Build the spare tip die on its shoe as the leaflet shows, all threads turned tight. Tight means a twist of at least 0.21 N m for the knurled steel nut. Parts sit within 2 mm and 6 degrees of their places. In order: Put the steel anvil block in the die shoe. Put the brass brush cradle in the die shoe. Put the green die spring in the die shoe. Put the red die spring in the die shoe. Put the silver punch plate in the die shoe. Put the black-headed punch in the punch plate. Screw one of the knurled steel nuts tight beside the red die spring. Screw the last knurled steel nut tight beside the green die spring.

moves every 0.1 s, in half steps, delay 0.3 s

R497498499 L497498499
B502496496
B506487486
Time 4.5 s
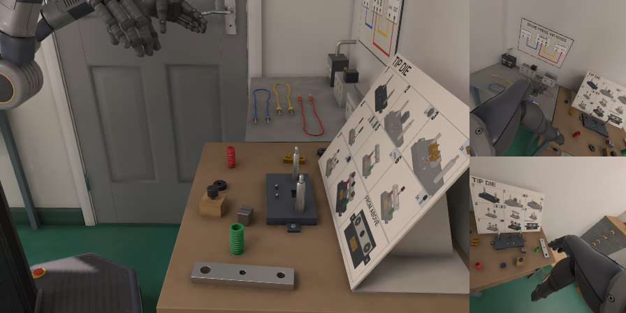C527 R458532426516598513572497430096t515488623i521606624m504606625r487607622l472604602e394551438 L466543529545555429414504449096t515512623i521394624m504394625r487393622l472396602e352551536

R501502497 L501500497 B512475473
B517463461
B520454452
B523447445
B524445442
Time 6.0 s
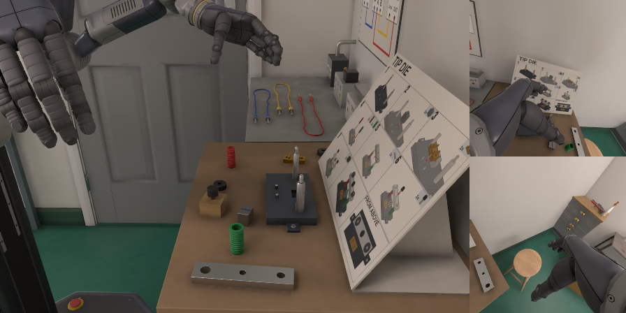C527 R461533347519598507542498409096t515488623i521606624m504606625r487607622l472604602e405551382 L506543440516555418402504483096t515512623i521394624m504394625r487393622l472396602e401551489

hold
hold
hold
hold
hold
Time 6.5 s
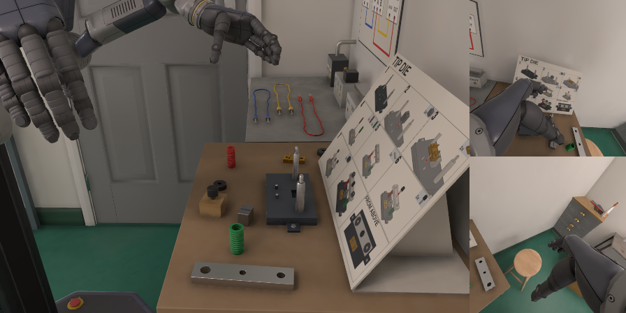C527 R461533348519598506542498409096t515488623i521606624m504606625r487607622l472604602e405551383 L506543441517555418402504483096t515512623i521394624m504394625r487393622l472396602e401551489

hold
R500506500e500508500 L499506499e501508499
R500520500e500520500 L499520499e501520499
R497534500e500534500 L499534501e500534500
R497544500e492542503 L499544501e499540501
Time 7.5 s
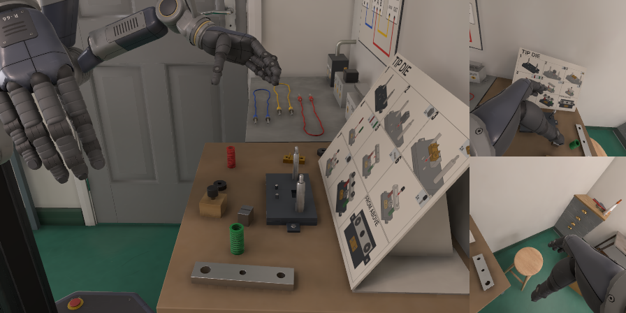C527 R461544348519598506542497409096t515488623i521606624m504606625r487607622l472604602e402560384 L505554441517555418402504483096t515512623i521394624m504394625r487393622l472396602e400559489

R497538500e503540500 L497538500e500540500
R499536501e506540497 L499536501e503540500
R497534500e508540497 L497534500e503540500
R497528500e521540492 L499528501e507540498
R499514501e521526492 L499514501e507526498
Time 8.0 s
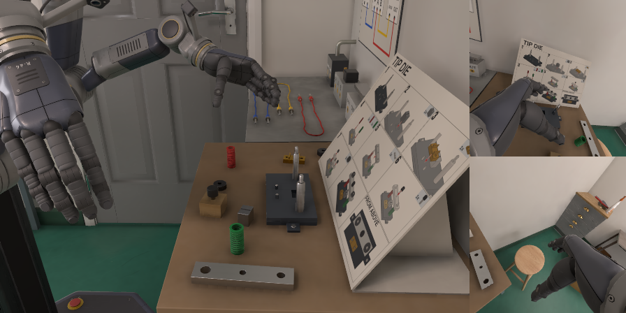C527 R461555348519598506542497409096t515488623i521606624m504606625r487607622l472604602e402571384 L505565441517555418402504483096t515512623i521394624m504394625r487393622l472396602e400570489

hold
hold
hold
hold
hold
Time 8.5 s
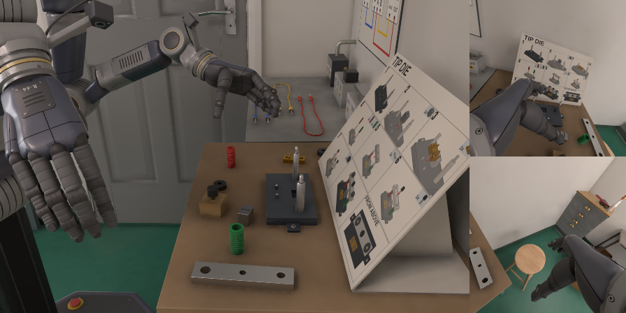C527 R461560348519598506542497409096t515488623i521606624m504606625r487607622l472604602e406579382 L506570441517555418402504483096t515512623i521394624m504394625r487393622l472396602e401579489

Lm500503500
Li498500500m500520498r500513502l500503502
Li496500500m500547483r501546492l502524507
Li495500500m502554459r502560468l506556494
Lm503537455r502547450l507559464
Li498500500m502513470r502518457l504535454
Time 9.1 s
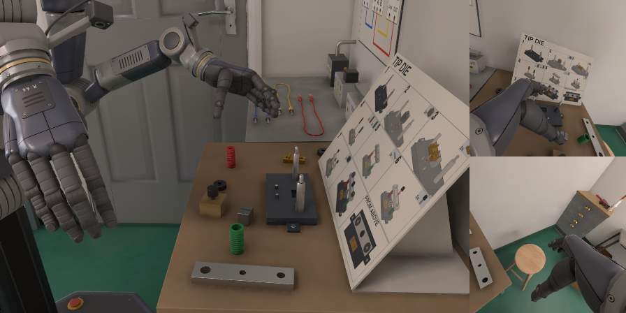C527 R461560348519598506542497409096t515488623i521606624m504606625r487607622l472604602e405579382 L506570441517555418402504483096t515512623i521394624m504401625r487397622l472396603e401578489

Lr501503478l501506469
Lm500500496l500499487
Lr500500498
Rm500497500 Lr500500498l500500498
Ri498500500m500480498r500487501l500497502 Ll500500499
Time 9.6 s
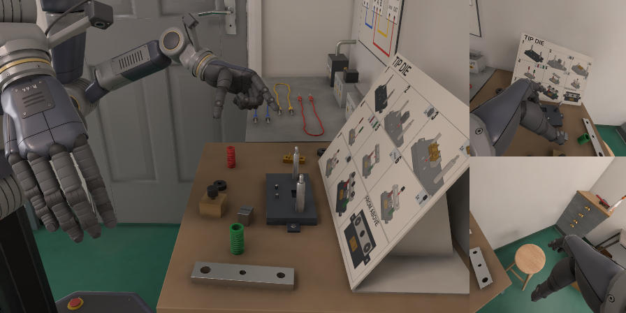C527 R461560348519598506542497409096t515488623i521606624m504606625r487607622l472604602e405579382 L505570441517555418402504483072t515512623i515395624m506456576r490460569l478462565e401578489

Ri496500500m500453483r500460494l502476507
Ri495500500m502445459r502440468l506444494
Rm503463455r503452451l507441464
Ri498500500m502487469r502478456l504465454
Rr501496477l501494469
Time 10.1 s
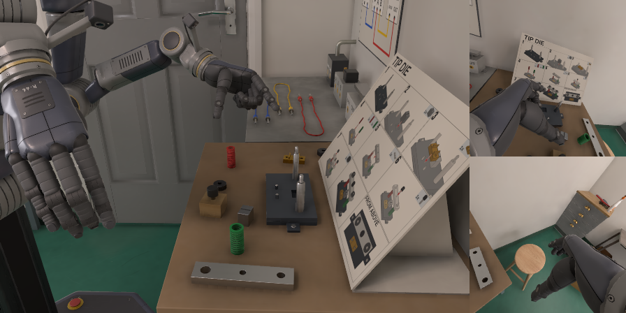C527 R461560348519598506542497409090t515488623i519605624m504580621r487587622l472596606e405579383 L506570441517555418402504483072t515512623i515394624m506456574r490460566l478461560e401578489

Rl500501487
Rt500501500i500498500r500500497 Lt500498500i500501500
R506504511499494501500t500510501i500490501 L498500511t500490502i500509502
R515512525499486504500t500514501i500487501 L495502528t500487501i500512501
R527522542495472509500t500515501i500485501 L493506554503500500500t500486501i500515501
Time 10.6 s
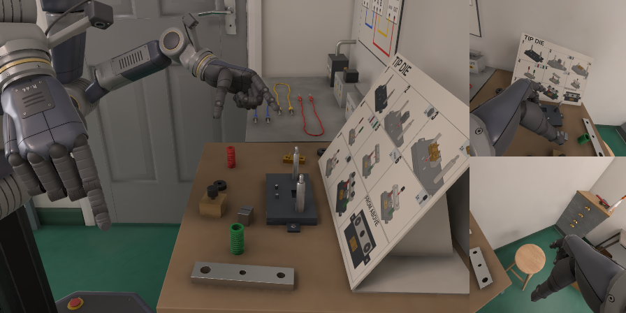C527 R461560348519598506542497409072t515488623i515605624m506544575r490540568l478539562e405579383 L506570441517555418402504483072t515512623i515394624m506456574r490460566l478461560e401578489

R536528555492460512500t500513500i500486500 L493508578506498503500t500489500i500512500
R540530559489452515500t500513500i500487500 L492510591506498503500t500489500i500512500
R539530558486448515500t500507500i500494500l500501499 L492512596506500503500t500497500i500501500
R534528554486448512500t499500500i500499500 L489512599507500504500t500488499i500511499m500500499r500500499l501500499
R531526551486448512500t500501500i500497500 L491510601510498504500t500497500i500505500m500501500r499500500l501500500
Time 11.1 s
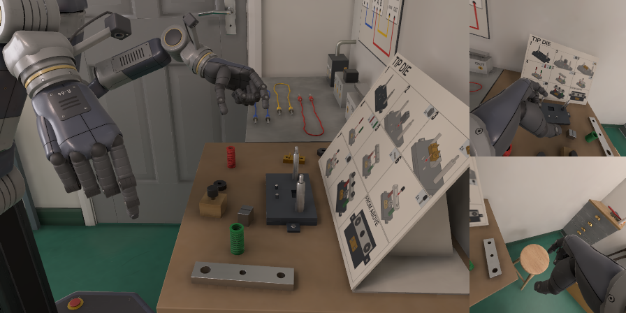C527 R466565357512599505560497420044t515506624i515586625m506544574r490540566l479539560e402579383 L505572452517557419402503482046t515495625i515412625m506456574r490460566l478461560e399578488

R531524548485446510500t501515498i501484498m500500498r500501498l501500499 L491510601510498504500t500497500r500500501
R530524547483446506500t500504500i499499500m499500500r500501500l501500500 L491512598507498504500t500493499i500508499r500500499l500500499
R527524547482448505500m500500501 L490512595507498504500t500501500i500499500r501500500l500499500
R526524546482448505500i499508501m500500501r500500501 L492510591506498503500t500501500m500499500
R526522546482448502500 L493508572504500501500l500500501
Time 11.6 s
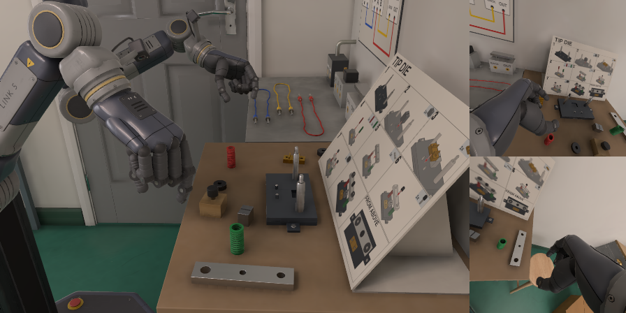C527 R476572371499600494591499459028t515516624i516574625m506544574r490540566l479539559e401579383 L502575480516563424402502481031t515486625i515422625m506457574r490460566l479461560e405579486

R524522544482448499500 L495506550504500501500r499500500
R523524543481448496500 L495502528
R523524543483448495500
R523524543481448494500
R524524544483446492500
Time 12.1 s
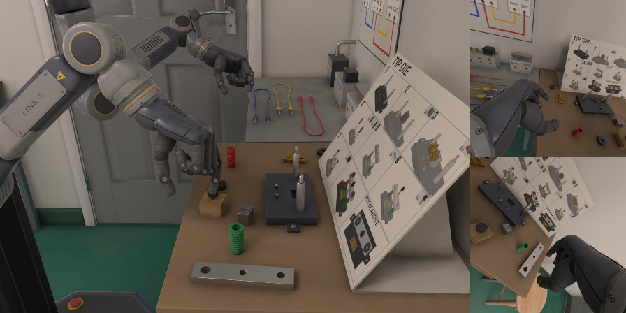C527 R484579383503597475600499509030t515516624i515579626m506544574r490540566l479539559e399579383 L501578502516566427402500480031t515485624i515422625m506456574r490460566l479461560e415578488

R524526544484446491500
R526528546484448488500
R526532546485448486500
R527536547487448485500
R527542547490448485500
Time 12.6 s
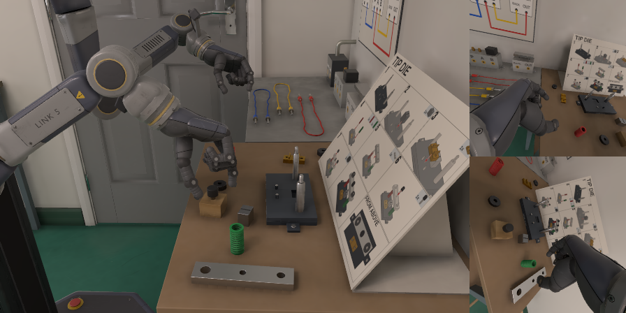C527 R492586395524591465583500556031t515516624i515579626m506544574r490540566l479539559e395578382 L500578503515567427402500479031t515485624i515422625m506456574r490460566l479461560e416578488

R527550547490450485500
R521552533493462488500
R509546517497476492500
R503528506500488494500
R499510501
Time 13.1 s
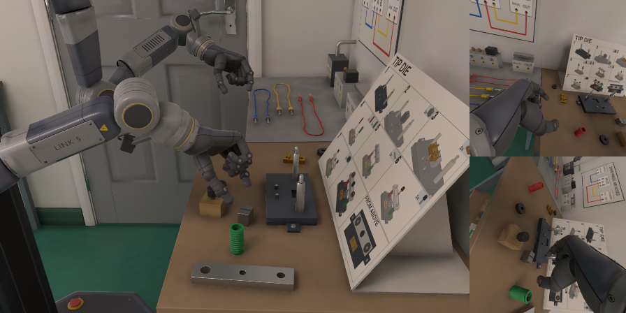C527 R501597409551581473546500589031t515516624i515579626m506544574r490540566l479539559e394578382 L500578503515567427402500479031t515485624i515422625m506456574r490460566l479461560e416578488

hold
hold
hold
hold
hold
